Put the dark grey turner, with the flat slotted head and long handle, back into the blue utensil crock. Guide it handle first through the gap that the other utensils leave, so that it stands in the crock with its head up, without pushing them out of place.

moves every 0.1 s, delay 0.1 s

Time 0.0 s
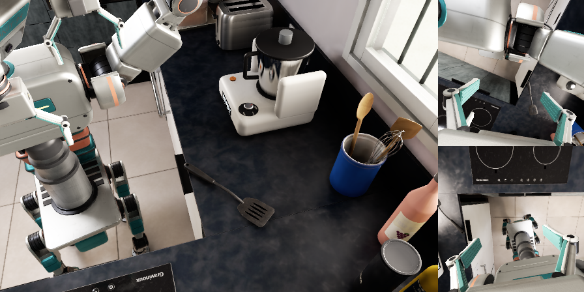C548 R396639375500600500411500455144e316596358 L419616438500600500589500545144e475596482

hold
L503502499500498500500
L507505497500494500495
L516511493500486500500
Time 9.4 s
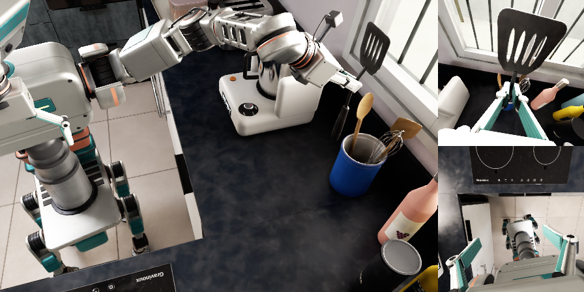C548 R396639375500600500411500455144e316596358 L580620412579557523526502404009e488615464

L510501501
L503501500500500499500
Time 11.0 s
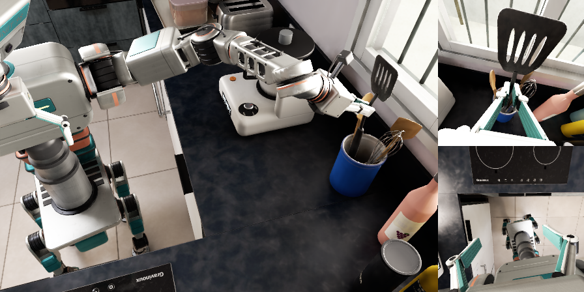C548 R396639375500600500411500455144e316596358 L593642413582553523527500404009e495629468

L498552500
L497547500
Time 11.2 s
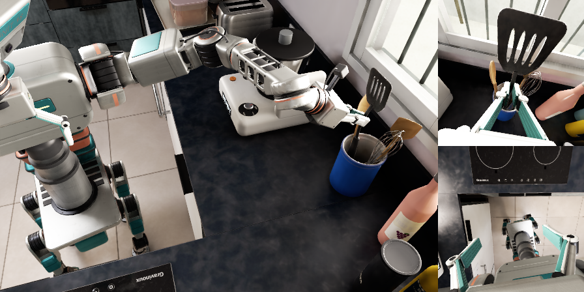C548 R396639375500600500411500455144e316596358 L593653413582553523527500404009e497632470

L496540500
L496532500
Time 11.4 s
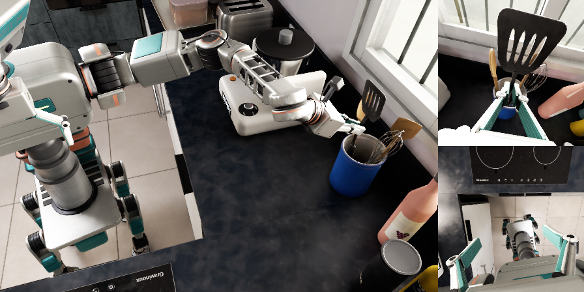C548 R396639375500600500411500455144e316596358 L593662413582553523527500404009e498636471

L495524500
L496517500
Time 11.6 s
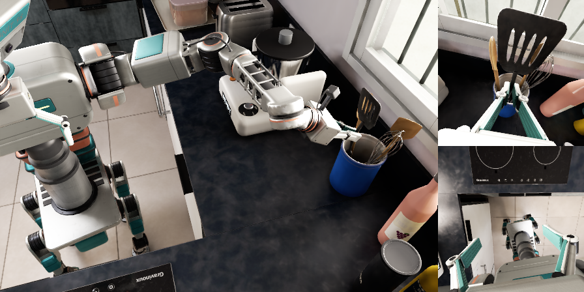C548 R396639375500600500411500455144e316596358 L592668413581553523527500404009e498638472

L496510500
L498505500
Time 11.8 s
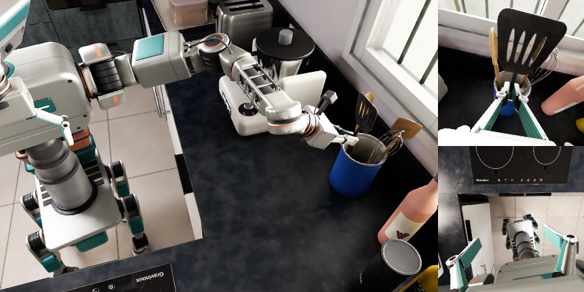C548 R396639375500600500411500455144e316596358 L591671413581553523527500404009e499639473

hold
hold
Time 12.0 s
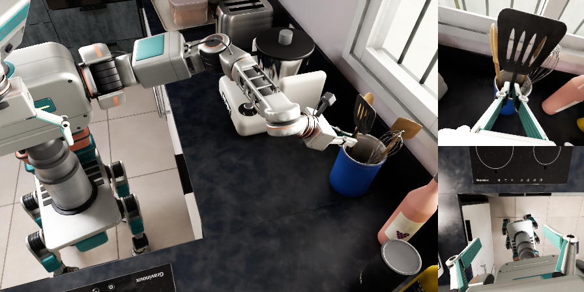C548 R396639375500600500411500455144e316596358 L591672413581554523527500404009e499640474

hold
L500500500500500500531
hold
